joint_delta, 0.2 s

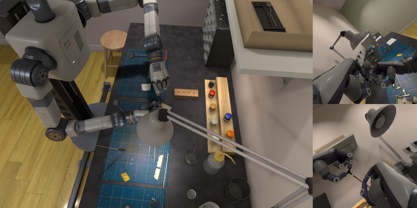R joints -2 14 -15 109 36 7 45, 565 -115 192, 64 76 6, 66 -59 47, 0, tips 18 38 107, 19 51 107, 7 45 63, -10 43 56, -22 42 51. L joints 97 27 -101 102 71 -21 18, 550 -102 248, 26 -35 -90, -28 87 -41, 6, tips 17 -30 107, 18 -58 108, 6 -44 67, -9 -42 60, -21 -40 54. Torso joints 658. Base. Camera 657 -608 958, -12 53 -84, 97 23 0

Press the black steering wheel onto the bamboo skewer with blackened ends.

R498492504505497499494500t500506496i501494497m500499500r500500500l501499501 L500500500500500500500494t499498498i501506497m500500500r500500500l500500500
